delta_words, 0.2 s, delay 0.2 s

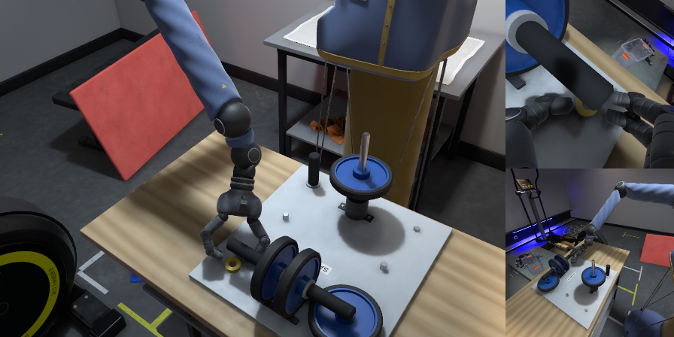R -96 911 733, -17 74 -65, -98 -20 2, 48, tips 0 -36 159, 15 34 160, -15 34 160. Camera 947, -3 64 76, 100 5 0

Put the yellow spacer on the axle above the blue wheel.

R down 12 near 16 tipaway 0 close 1t500500500i500500500m500500500
